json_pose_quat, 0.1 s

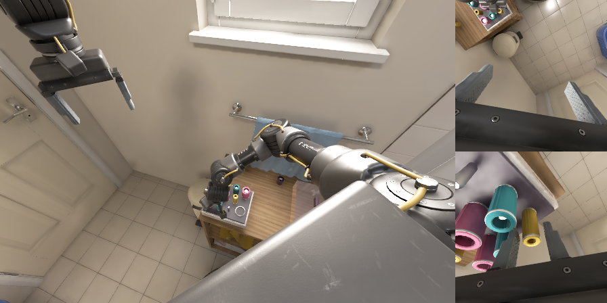R 465 -127 99, 33 8 -94, -24 97 0, 37. L 556 65 625, 0 0 -100, 0 100 0, 110. Base. Camera 119 -37 866, 58 -31 -76, -47 -88 0
{"right": {"position": [0.465, -0.127, 0.099], "rotation": [0.170, -0.120, 0.978, 0.021], "gripper": 0.037}, "left": {"position": [0.556, 0.065, 0.625], "rotation": [0.000, 0.000, -1.000, 0.000], "gripper": 0.110}, "base": [0.000, 0.000, 0.000]}

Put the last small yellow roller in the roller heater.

{"right": {"position": [0.467, -0.129, 0.126], "rotation": [0.170, -0.116, 0.978, 0.021]}, "left": {"position": [0.556, 0.064, 0.625]}}
